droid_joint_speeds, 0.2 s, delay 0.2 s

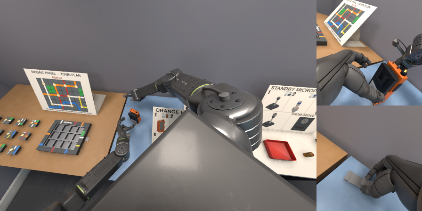R joints 55 32 -100 55 -154 43 -61, 603 -308 18, 15 14 -98, 68 -74 0, 7, tips 13 25 104, 14 52 106, 5 37 54, -8 34 48, -18 33 44. L joints 33 13 -94 81 132 44 -6, 440 -133 93, 27 -86 -43, -96 -29 -1, 70, tips 13 2 105, 20 -80 106, 5 -81 105, -9 -34 56, -18 -33 50. Torso joints 882. Base. Head -45 57. Camera 103 -51 738, 38 -39 -84, -71 -70 0

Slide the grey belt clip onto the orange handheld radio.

[0.09, 0.12, 0.01, 0.23, 0.04, 0.13, -0.04, 1.00, 0.008, 0.005, -0.002, 0.000, 0.000, 0.000, 0.000, 0.000, 0.000, 0.003, 0.008, -0.007, -0.002, 0.005, -0.004, 0.00, 0.00, 0.00, 0.00, 0.00, 0.00, 0.00, 0.13, 0.000, 0.000, 0.000, 0.000, 0.000, 0.000, 0.000, 0.000, 0.000, 0.000, 0.000, 0.000, 0.000, 0.000, 0.000, 0.000, 0.000, 0.000, 0.00, 0.00, 0.00]
